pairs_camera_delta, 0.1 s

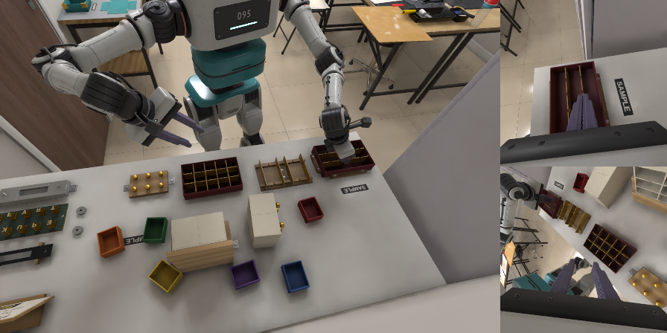R -160 -85 677, 42 19 89, -68 71 18, 44. L 349 -26 889, 45 41 79, 20 82 -53, 1. Base. Camera 744, 5 -56 -83

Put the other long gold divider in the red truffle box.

R: position x=+0 y=+0 z=+0 rotation rx=+0.0 ry=+0.0 rz=+0.0 | L: grip=+21 | base forward=+0 left=+0 turn_left=+0.0
